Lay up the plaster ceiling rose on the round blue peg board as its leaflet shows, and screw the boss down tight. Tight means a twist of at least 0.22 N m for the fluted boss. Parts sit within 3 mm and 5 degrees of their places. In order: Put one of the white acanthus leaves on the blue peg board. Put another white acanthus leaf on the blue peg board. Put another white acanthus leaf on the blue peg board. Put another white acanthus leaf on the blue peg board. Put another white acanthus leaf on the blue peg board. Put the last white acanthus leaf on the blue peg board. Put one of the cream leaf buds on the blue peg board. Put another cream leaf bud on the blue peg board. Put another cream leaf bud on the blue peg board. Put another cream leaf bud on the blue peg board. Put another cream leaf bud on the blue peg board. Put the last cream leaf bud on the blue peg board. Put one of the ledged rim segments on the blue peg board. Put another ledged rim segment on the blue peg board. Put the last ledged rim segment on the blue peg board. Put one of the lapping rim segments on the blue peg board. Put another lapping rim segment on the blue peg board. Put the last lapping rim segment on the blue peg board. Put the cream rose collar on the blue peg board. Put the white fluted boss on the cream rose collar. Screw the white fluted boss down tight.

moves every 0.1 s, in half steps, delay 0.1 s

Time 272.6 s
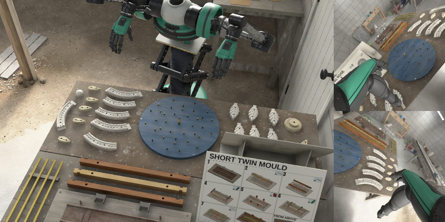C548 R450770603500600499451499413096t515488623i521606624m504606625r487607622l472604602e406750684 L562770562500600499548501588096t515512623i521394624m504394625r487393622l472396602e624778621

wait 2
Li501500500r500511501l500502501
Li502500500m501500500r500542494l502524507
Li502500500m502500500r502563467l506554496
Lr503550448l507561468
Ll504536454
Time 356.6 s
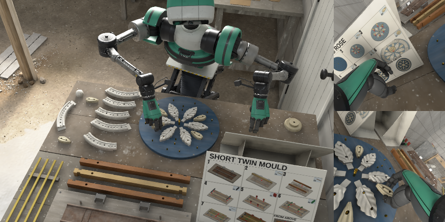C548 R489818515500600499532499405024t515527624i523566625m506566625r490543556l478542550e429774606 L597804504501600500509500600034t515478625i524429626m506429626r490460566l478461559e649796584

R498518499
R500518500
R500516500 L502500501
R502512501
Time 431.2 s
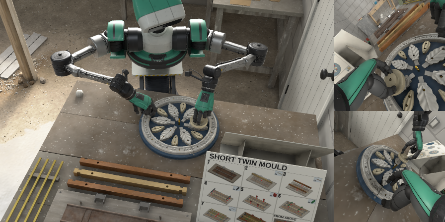C548 R473812530500600500600500493048t515516624i524579626m506579626r490540566l478539560e379775574 L536808520500600499532501595035t515478624i524429625m506428625r490457556l478458551e611778595

R388500536502508501500 L418498522500504500500
R389500539502508501500 L445498515500504500500
R391500543502508501500 L471498509
R393500547500508503500 L487498505t503480496
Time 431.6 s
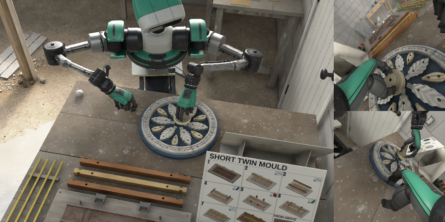C548 R448812538501600499599499486048t515516624i524579626m506579626r490540566l478539560e364776601 L518808525500600499535501594035t515478624i524429625m506428625r490457556l478458551e603778583

R395500551502508501500
R396500553502508501500
R396500556502508501500e496504620
R398500560502508501500
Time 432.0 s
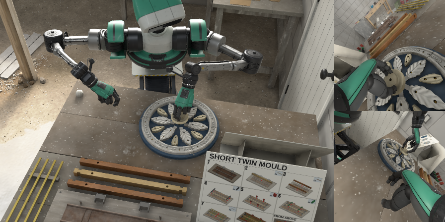C548 R427812549500600499598500480048t515516624i524579626m506579626r490540566l478539560e361776625 L517808525500600499535501594035t516478625i524428626m506428625r490457556l478458551e603778583

R402498562500508500500
R404500566500508500500
R406500570502508501500
R406502573502510501500e538510598
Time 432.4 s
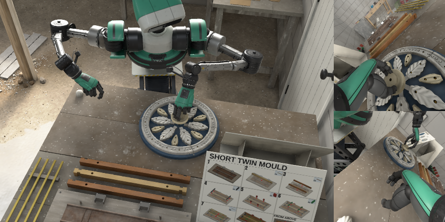C548 R409812560500600499597500475048t515516624i524579626m506579626r490540566l478539560e364777643 L517808525500600500535501594035t516478625i524428626m506428625r490457556l478458551e603778583

R414506569502510501500e540514585
R426518563502508501500
R446528548502506501500
R471530526 L500498500
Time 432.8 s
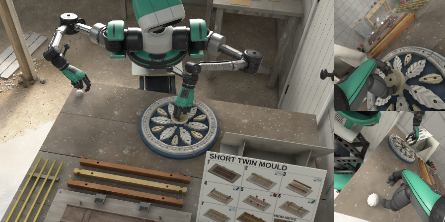C548 R391815576500600499595500468048t515516624i524579626m506579626r490540566l478539560e374779663 L517808525500600500535501594035t516478625i524428626m506428625r490457556l478458551e603778582

R490524510
R499514502
hold
R500500500
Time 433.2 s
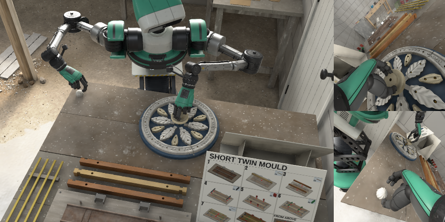C548 R389819578499600499595500467048t515516624i524579626m506579626r490540566l478539560e375779664 L517808525500600499535501594035t516478625i524428626m506428625r490457556l478458551e603778583

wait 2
R500512500 L499504502t501479495m499510497
R500524497500502500500 L498510503
R500534497 L499510502i499511497
R500534500t500503500i500497500m500496500 L500506500
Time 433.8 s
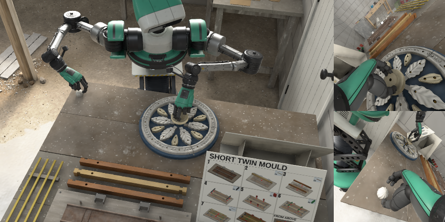C548 R389821578499600500594500467048t515516624i524579626m506579626r490540566l478539560e375779664 L517809526500600499535501594035t515478625i524428626m505428625r490457556l478458551e603779583

R502530501t500505500i500494500m500494500 L501504498
R500522500t500505500m500494500 L501506498
R500512500t500505500i500494500m500494500 L501510498
Rt500504500i500494500m500494500 L502516501
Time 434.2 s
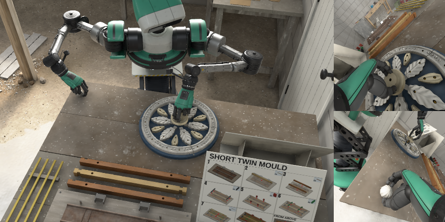C548 R389828577499600500594501467039t515519624i524574626m506573626r490540566l478539560e375779664 L517811525500600499535501594034t515478625i524429625m505428625r490457556l478458551e603779583

Rt500504500i500494500m500494500 L500526503
Rt500499500m500497500 L500534503
Rt500508498i499496499m500496498r500500499l501500499 L500534500
Rt501517496i499493498m500493497r500500497l501500497 L500526500
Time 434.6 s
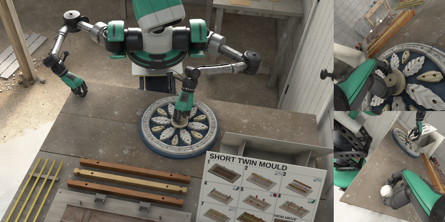C548 R389828578499600500594501467032t515521625i524568626m506568626r490540566l478539560e375779664 L517817526500600500535501594034t515478625i524429625m505428625r490457556l478458551e604782584

Rt502524494i499491497m500491496 L499514502
Rt502522494r500500497l501501497
Rt502522494i498489497m500489496r500500497l501501497
L500500500
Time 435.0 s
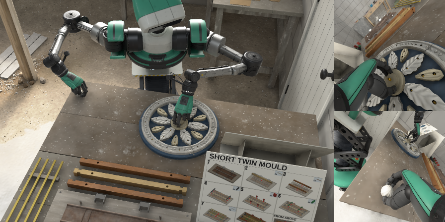C548 R389828578499600500594501467029t515524624i524568625m506568625r490540563l479539557e375779664 L517819526500600499535501594034t515478625i524429625m505428625r490457556l478458551e604783584

Rr500500497l500500498
Rr500501497l500500498
R500496500 Lt502484496i499508498m500508497
R500478500r500501497l500501498 L500502500t501495499i500503499m500503499
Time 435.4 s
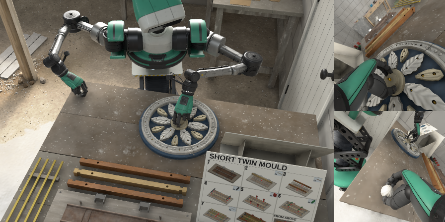C548 R389828578499600500594501467029t515524624i524568625m506568625r490540559l479540553e375779664 L517819526500600500535500594034t515478625i524429625m505428625r490457556l478458551e604783584

R501456498500498500500 Lt500501500i500499500m500499500
R511432488500494500500e487504481 Lt500501500
R523420475500490500500r500501499l500501499 L500498500t500501500i500498500m500498500
R545430454500482500500 L500496500502500501500t500502500i500498500m500498500
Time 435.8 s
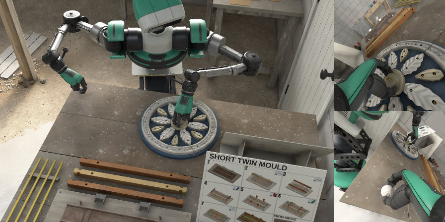C548 R390820577499600499595500468029t515524624i524568625m506568625r490541557l478541552e374779663 L517819526500600499535501594038t515480625i524427625m505426625r490457556l478458551e604783584

R566452439501474498500 L500490500t500506500i500494500m500494500r500501501l500501501
R581476428501468498500r499501499 L501478498i500495500r501503503l500500503
R587492427500468500500 L507466497t500503500m501497500r500502506l500501503
R590500429500470500500 L530454492500494500500m501500500l501502506
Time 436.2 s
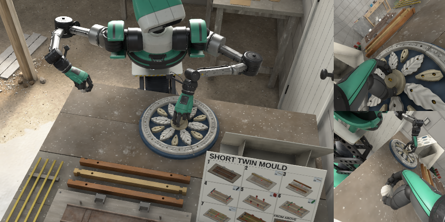C548 R401810565500600500599500484029t515524624i524568625m506568625r490542556l478541551e365777646 L517818526499600500535500594048t515485625i524422625m505421625r490459557l478459552e604782584

R593500431500470500500 L558448487500490500500r500500503l501501503
R597500436498470499500 L583454483500486500500r500500502l500500503e533476550
R600500439498472499500 L600466483500484500500r500500502l500500502
R599498443498474499500 L610478487500482500500r500500502
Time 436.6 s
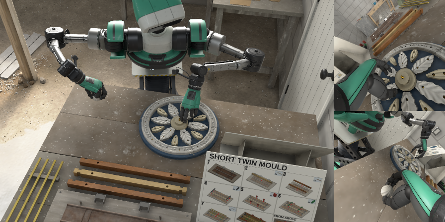C548 R420810551500600500600500506029t515524624i524568625m506568625r489542556l478542551e361776619 L527808523499600500530500595049t515486625i524421625m506421625r490460563l478460557e607779589

R602500447498472499500 L611488493500482500500r500500502
R603500448498472499500 L610490500500482500500r500500502l501500501
R605500452498474499500e551498384 L611492506501482498500
R606500458497474500500e560494391 L611494513501482498500
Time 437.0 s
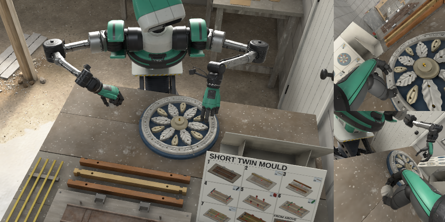C548 R443810538500600500596500527029t515524624i524568625m506568625r489542556l478542551e369776587 L552805521499600500516500599049t515486625i524421625m506421625r490460565l479460559e615777607

R608500462497474500500e571490396 L609496519500482500500
R610498466498474499500e581492403 L609494523500482500500
R612500470498476499500e587494412 L605498528500484500500
R612500474498476499500e594496420 L594498530500484500500
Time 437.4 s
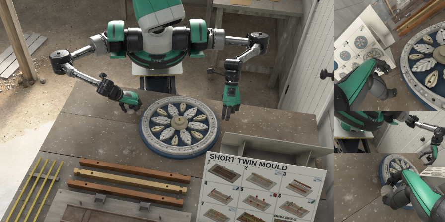C548 R465809530500600500590500544029t515524624i524568625m506568625r489542556l478542551e385774567 L574804525499600500504500600049t515486625i524421625m506421625r490460566l479460559e618775623

R612500477498476499500e600496429 L581500531501486498500
R613500482498476499500e606496438 L559500525501490498500
R614500485498476499500e611494447 L537500517500494500500
R615500491498476499500e618496454 L517500510
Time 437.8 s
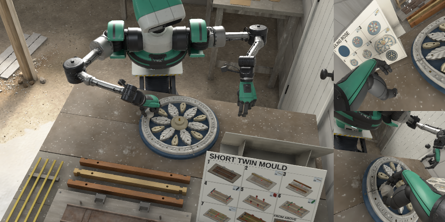C548 R488810526500600500581500559029t515524624i524568625m506568625r489542556l478542551e406773554 L589804530500600500496500600049t515486625i524421625m506421625r490460566l479460559e618774633

R612498494498476499500e620496465
R606500499498478499500e614496478
R590502501498480499500e599494489
R559506503498486499500
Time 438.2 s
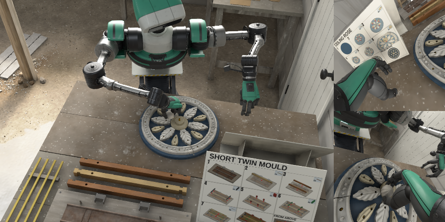C548 R508810525500600501571500570029t515524624i524568625m506568625r489542556l478542551e424773549 L590804531500600500495500600049t515486625i524421625m506421625r490460566l479460559e618774634

R530508502
R510506500498498499500
R503504500
hold
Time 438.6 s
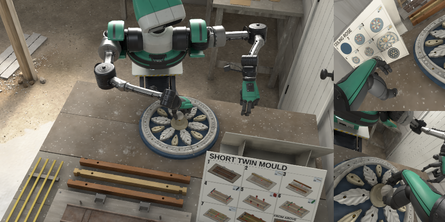C548 R517811525500600500567500575029t515524624i524568625m506568625r489542556l478542551e434773548 L590804531500600500495500600049t515486625i524421625m506421625r490460566l479460559e618774633

R500500500
hold
hold
R498504499
R497508498
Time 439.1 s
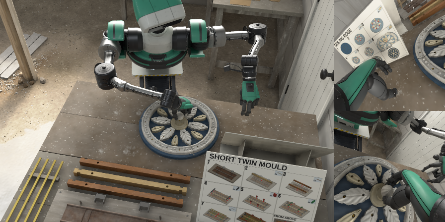C548 R517811525500600500566500575029t515524624i524568625m506568625r489542556l478542551e434773548 L590804531500600500495500600049t515486625i524421625m506421625r490460566l479460559e618774633

R500508497
R501504498
R503504500
R502504501
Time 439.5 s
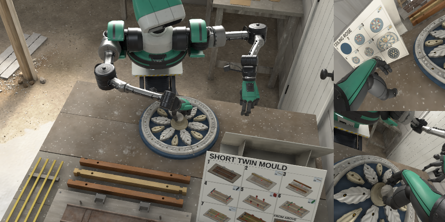C548 R517813524500600500566500575029t515524624i524568625m506568625r489542556l478542551e434774548 L590804531500600500495500600049t515486625i524421625m506421625r490460566l479460559e618774633

R502510501
R499514502
hold
hold
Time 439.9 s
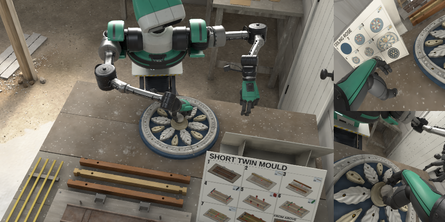C548 R517815524500600500566500575029t515524624i524568625m506568625r489542556l478542551e434775548 L590804531500600500495500600049t515486625i524421625m506421625r490460566l479460559e618774633

R498500499
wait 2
R500500500500520500500
R500498500500544500500
R497500500500574500500e428486505
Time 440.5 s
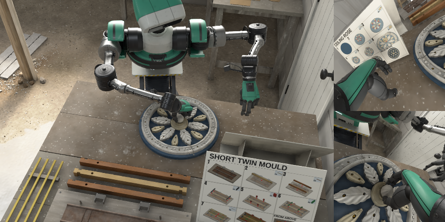C548 R517815524500600500573500569029t515524624i524568625m506568625r489542556l478542551e430775548 L590804531499600500495500600049t515486625i524421625m506421625r490460566l479460559e618774633

R498500499500596500500
R497500500500606500500
R497500500500606500500e433440521
R498500499500602500500e458416524
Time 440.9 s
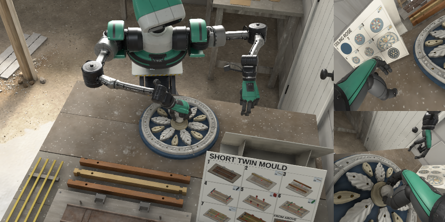C548 R517815524500600500598500520029t515524624i524568625m507568625r489542556l478542551e418771550 L590804531499600500495500600049t515486625i524421625m506421625r490460566l479460559e618774633

R498500499500596500500
R497500500500594500500e508414523
R496502499500592500500
R496502499499594502500e536446511
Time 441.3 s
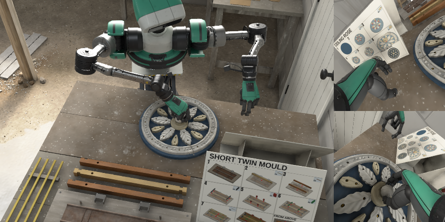C548 R517815524501600500589500454029t515524624i524568625m507568625r489542556l478542551e414755555 L590804531500600500495500600049t515486625i524421625m506421625r490460566l479460559e618774633

R496502499499602502500
R496502499499608502500
R496502499500612503500e594470503
R496502499500612503500
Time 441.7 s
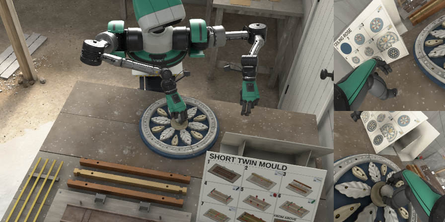C548 R517815524502600500540499408029t516524624i524568625m507568625r489542556l478542551e423746556 L590804531500600500495500600049t515486625i524421625m506421625r490460566l479460559e618774633

R498502499500612503500e607488508
R498502499499612502500
R500500500499612502500e589552489
R500500500500610500500e575598475 Le500500500
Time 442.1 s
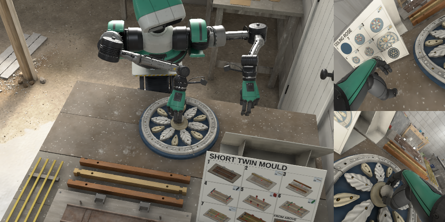C548 R517815525502600499465500406029t516523624i524567625m507567625r489542556l478542551e443743557 L590804531500600500495500600049t515486625i524421625m506421625r490460566l479460559e618774633

R500500500502610501500e567604482
R499500502502608501500t501516496i500493498m499493497e571552507
R500500503502596501500t501505499i500499499m500498499e566504525
R502500501500576500500t501500500i500501500m500501500e554484528
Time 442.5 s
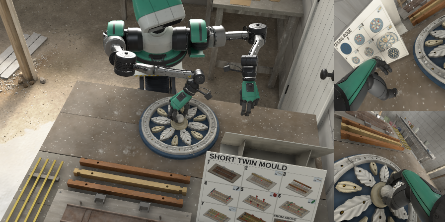C548 R517815525501600499410500457029t515523624i524567625m506567625r489542556l478542551e458759554 L590804531500600500495500600049t515486625i524421625m506421625r490460566l479460559e618774633

R500498500501544498500t501499500i499502500m500501500
Rt501498500i499502500m500501500
Rt501498500i500503500m500502500
R502500501500500500500t501494500i500507500m500508500r500499502l500500501
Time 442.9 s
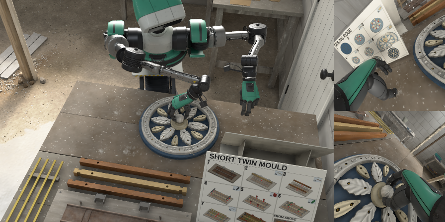C548 R517815525501600499400501491033t515521624i524569625m506569625r489542556l478542551e465757557 L590804531500600500495500600049t515486625i524421625m506421625r490460566l479460559e618774633

Rt500493500i500508500m500509500r500499504l501498503
Rt500496500l501498505
Rr500499506l500499503
R499500502500484500500t500501500l500500502
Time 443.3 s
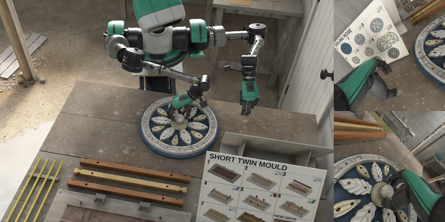C548 R517815525501600499400501491048t515514624i524577625m506578625r490541559l478540554e465757558 L590804531500600500495500600049t515486625i524421625m506421625r490460566l479460559e618774633

R499498502500462500500r500499505l500500502e475504487
R500498500500434500500r500500502e452510478
R500498500500410500500r500500502l501500502e440506474
R500498500500394500500
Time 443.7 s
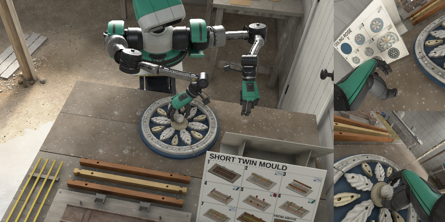C548 R517815525501600499405501468048t515515624i524578625m506578625r490540565l478540557e460758555 L590804531499600500495500600049t515486625i524421625m506421625r490460566l479460559e618774634

R500496500500390500500l501500502
R499496502500390500500
R499498504500390500500e404504486
R499498502498390499500
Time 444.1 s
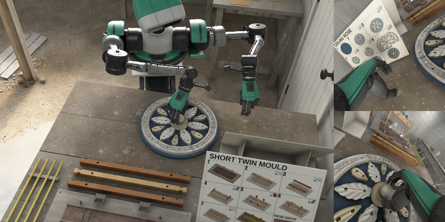C548 R518815525501600500453500412048t515515624i524578625m506579625r490540566l479540559e445756552 L590804531499600500495500600049t515486625i524421625m506421625r490460566l479460559e618774633

R500500500500388497500
R498502499501388498500
R498500499500390500500e409524507
R498498499500392500500
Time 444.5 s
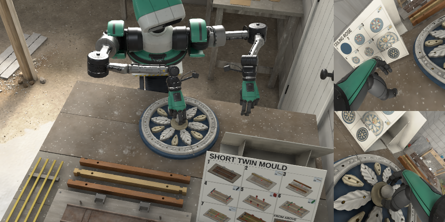C548 R518814525501600499529499404048t515515624i524578625m506579625r490540566l479540559e424759551 L590804531499600500495500600049t515486625i524421625m506421625r490460566l479460559e618774634

R500500500501396498500
R500500497501398498500
R500500497501400498500
R500500497503400500500
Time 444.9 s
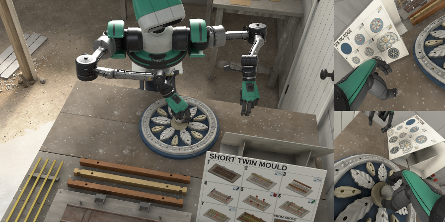C548 R517814525500600498586499448048t515515624i524578625m506579625r490540566l479540559e413766552 L590804531500600500495500600049t515486625i524421625m506421625r490460566l479460559e618774633

R501500498503398500500
R501500498503394500500t500503500i500497500m500496500e553542484
R503500500503390500500t500505500i500495500m500495500
R502500501500392500500m500495500
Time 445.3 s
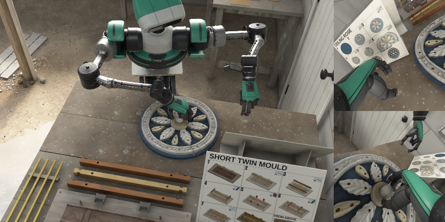C548 R517815524500600498599500516047t515516624i524578625m506578625r490540566l479540559e417775550 L590804531500600500495500600049t515486625i524421625m506421625r490460566l479460559e618774633

R502500501500404500500t500504500i500496500m500495500
R500498500502422501500t500504500i500496500m500495500e580496498
R500500500502454501500i500496500m500495500
Rt499499500i500496500m500495500
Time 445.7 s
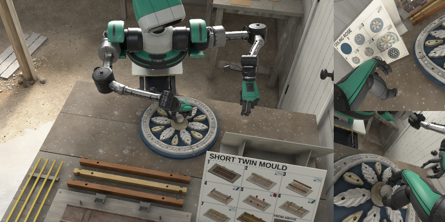C548 R517815524501600499568500574035t516521624i524572625m506571625r490540566l479540559e434778548 L590804531500600500495500600049t515486625i524421625m506421625r490460566l479460559e618774633

R499500502t500505499i500499500m500498499
Rt500513497i499495499m500495498r500500497l500500498
Rt502522495i499492498m500492497
R500500500500512500500t502518496i499493498r500500497l501500497
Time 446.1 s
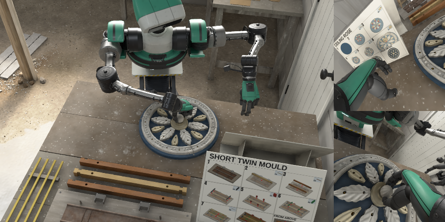C548 R517815525501600499562500579032t515522624i524570625m506569625r490540565l479540559e436778548 L590804531500600500495500600049t515486625i524421625m506421625r490460566l479460559e618774633

R497500500502532501500t502515497r500500497
R497502500502562501500l501501498
R497502500500590500500r500500497l500500498e412492506
R497502500500606500500t502517496i499492498l500500498
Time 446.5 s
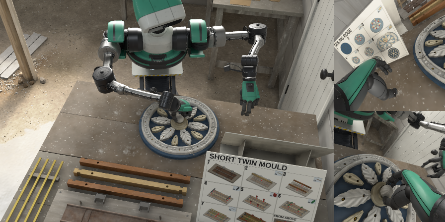C548 R517815524500600500582500558030t515523624i524569625m506568625r490540561l479540555e426778548 L590804531499600500495500600049t515486625i524421625m506421625r490460566l479460559e618774633

R496502502500612500500t502519495i499491498m499491497r500501497l500500498
R497502500501610498500t503521495i499490498m499489497r500501497l500501498e433454518
R497502500501604498500m500489496l500501498
R496502502500600500500m500489496r500501498l500501498
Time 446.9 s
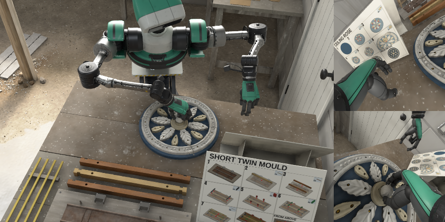C548 R517815524500600500600500495030t515524624i524570625m506569625r490541558l478540553e414772551 L590804531499600500495500600049t515486625i524421625m506421625r490460566l479460559e618774633

R498504503500600500500e502466504
R500504503500600500500
R500504503500604500500t502519494i498489497r500502499
R499504502499610502500
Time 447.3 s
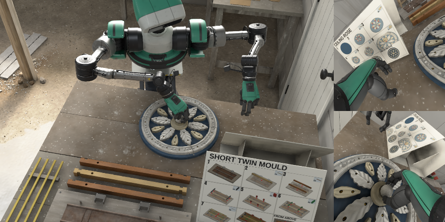C548 R517815524501600500574499433030t516525624i524570625m506569625r490541557l478541551e413764552 L590804531500600500495500600049t515486625i524421625m506421625r490460566l479460559e618774633

R499504502499614502500
R500502500500614503500e601482493
R500502500500614503500e609476502
R502502501500614503500
